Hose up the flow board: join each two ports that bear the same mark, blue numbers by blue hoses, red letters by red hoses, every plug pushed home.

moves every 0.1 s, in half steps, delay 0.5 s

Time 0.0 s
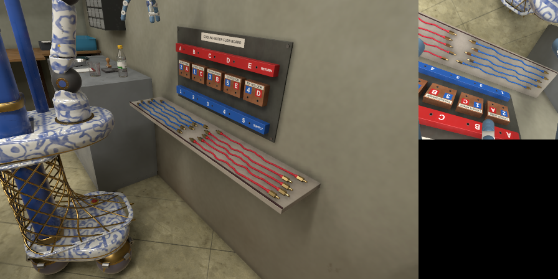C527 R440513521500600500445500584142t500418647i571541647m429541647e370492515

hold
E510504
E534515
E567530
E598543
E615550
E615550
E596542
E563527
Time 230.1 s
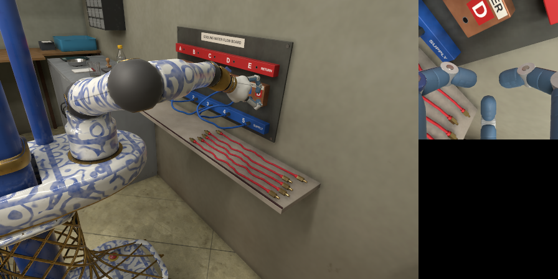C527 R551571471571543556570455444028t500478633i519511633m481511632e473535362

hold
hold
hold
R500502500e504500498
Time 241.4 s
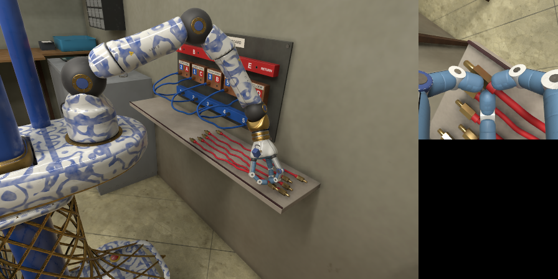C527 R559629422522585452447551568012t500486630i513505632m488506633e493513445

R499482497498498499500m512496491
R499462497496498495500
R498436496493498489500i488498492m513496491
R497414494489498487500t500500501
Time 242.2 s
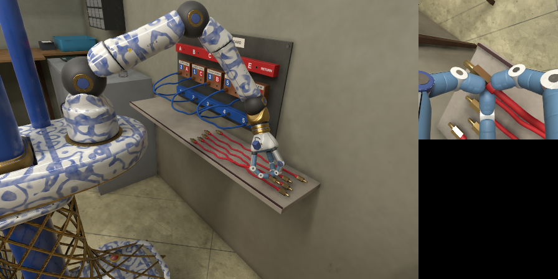C527 R559620421526582450449556565010t500488629i513505632m488506633e489506447

R492394493488498488500
R492394493490500489500
R491394495492502490500i487499491m513498491
R490394494491502492500t500499502
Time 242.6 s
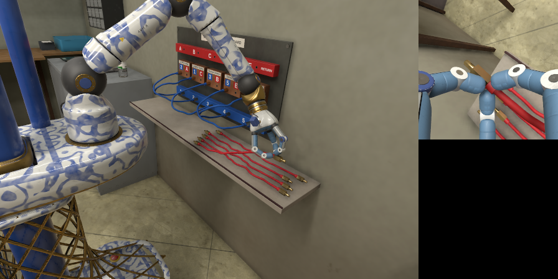C527 R559597419537574444455567559010t500488629i513505632m488506633e478493449

R489394498492502493500
R489394498494502494500i487499492
R488394497493502496500
R487394499495504497500
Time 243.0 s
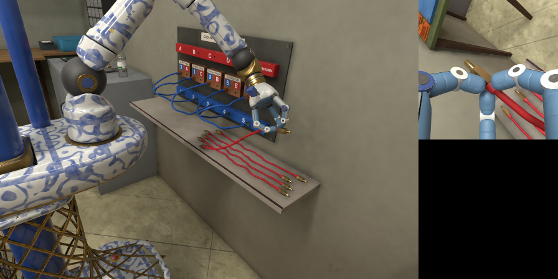C527 R557574418543567440460574554010t500488629i513505632m488506633e466481447

R486394501497504498500
R485396503497504498500
R474400505497502498500
R460410514497498498500i487499491
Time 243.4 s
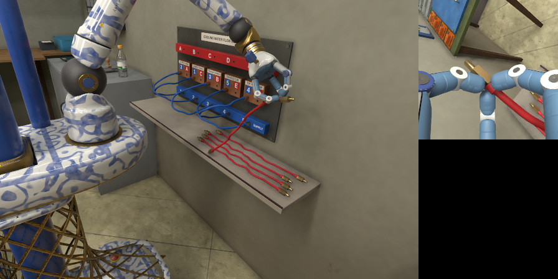C527 R555553417546562436464578551011t500487630i512505632m488506633e457475443

R437440528500490500500t500498502m514498490
R418474542501484503500
R411500553502484504500
R414516561504484505500
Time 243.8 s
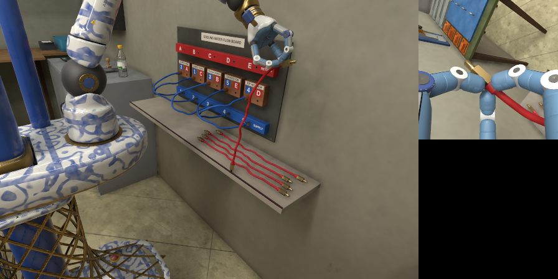C527 R551527418546559434467580549011t500487630i512505632m488506633e446469436

R422524570504482505500
R430526577502484504500
R439528585502486504500
R446530589502486504500
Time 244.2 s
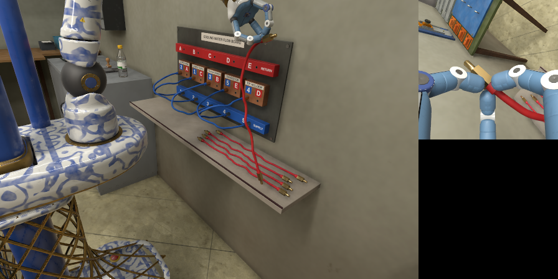C527 R534519426552560439462580546011t500487631i512505632m488507633e431464428

R448530590502486504500
R447532592501486505500
R447532592502486504500
R447530592502486504500
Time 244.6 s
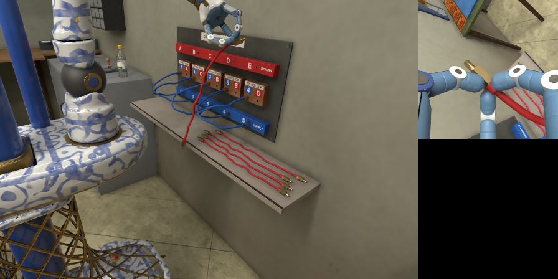C527 R519524443558561447455579542012t500486631i512505632m488507633e424463423

R447530592502486504500
R447530592502486504500
R448528590501484503500
R448528590501484503500
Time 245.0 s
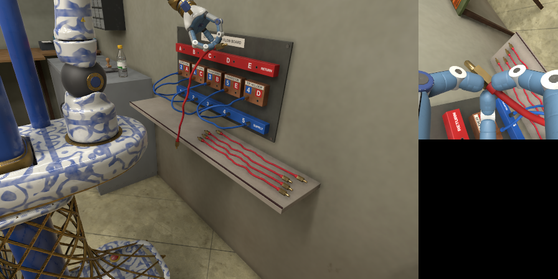C527 R508529460562563453450578537012t500486631i512505632m488507633e424463426

R446528589502486504500
R448528590503486502500
R449528588503486502500
R447528587501484503500
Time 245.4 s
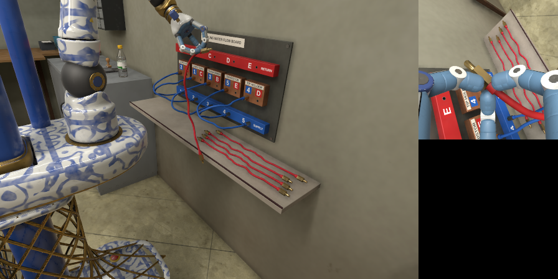C527 R496535480566564460445577532012t500486631i512505632m488507633e426464434

R447526587501484503500
R448526590502484504500
R450528589503484502500
R451528587502484501500
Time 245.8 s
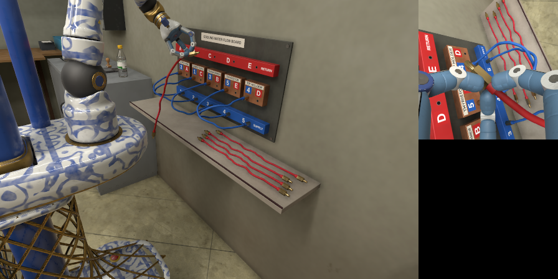C527 R483543503569565469440576526012t500486631i512505632m488507633e428468448

R456530588501482503500
R462534589502478504500
R470536587502474504500
R478538585501470503500
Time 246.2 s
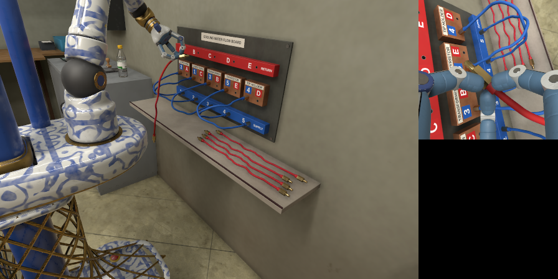C527 R471549522571567478436574519012t500486631i512505632m488507633e428474461

R487540582501466503500
R492542581502466504500
R499544578502464504500
R504546576500462504500i487499492
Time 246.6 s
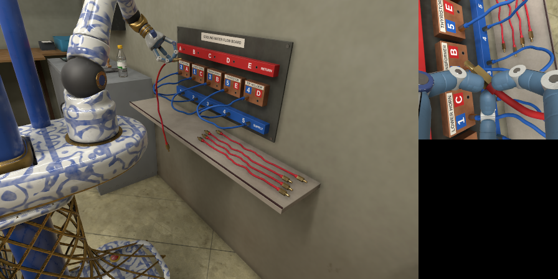C527 R462556542572568489432573509012t500486631i512505632m488507633e427482474

R509544572500460504500
R514544568501460503500
R516544567501460503500
R516544567500460504500
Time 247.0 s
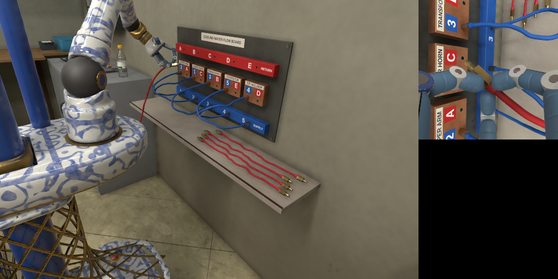C527 R459566560571570506430571492012t500486631i512506632m488507633e427490482

R516542565500462504500
R512538558500466504500
R512528544501474503500
R511518529502482501500
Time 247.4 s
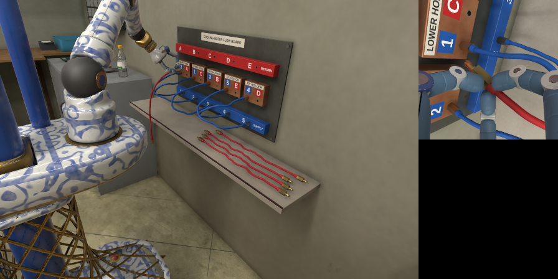C527 R461576576565572525434569472012t500486631i512506632m488507633e431496487

R508506514502490501500
hold
hold
hold
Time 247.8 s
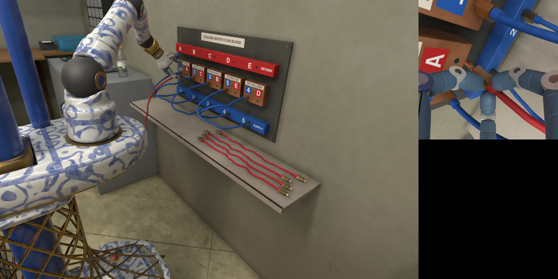C527 R462584588555574537439567457012t500486631i512506632m488507633e435502490

hold
hold
R503496502500498500500
R508494502500496500500
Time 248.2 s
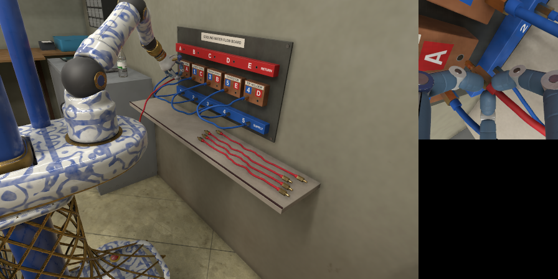C527 R463586591553574541442567454012t500486632i512506632m488507633e437504491

hold
hold
hold
R502498501
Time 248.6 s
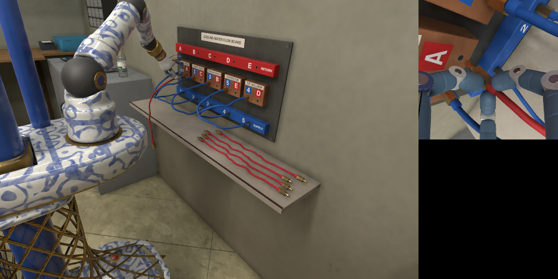C527 R463586591552574541442567454012t500486632i512506632m488507633e437504491

hold
R502500501
R505500503
R509500505
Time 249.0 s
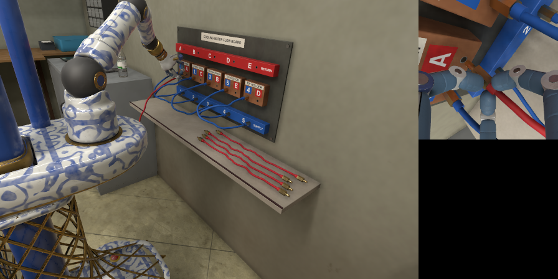C527 R464585591552574542443567453012t500486632i512506632m488507633e438504491

R509500505
R508498507
hold
hold
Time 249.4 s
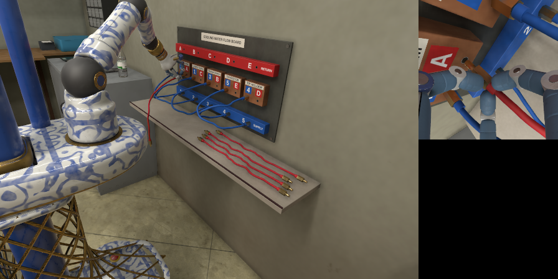C527 R465585592552574542443567453012t500486632i512506632m488507633e438504491

hold
R502496501506500494500m515497489
R503494502511500490500t500501500
R505490503513500486500t500505496i490495493m512493491
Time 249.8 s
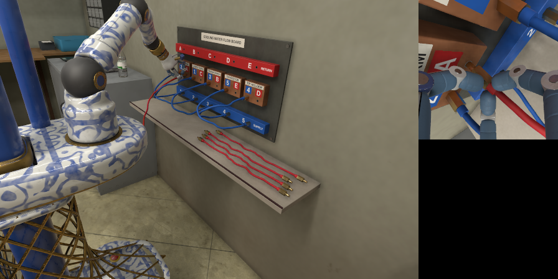C527 R466585593552574542443567453012t500486632i512506632m487507633e438505492

R507490504515500483500
R510494506511500485500
R515496511505500491500t500501499i489495493
R520498514
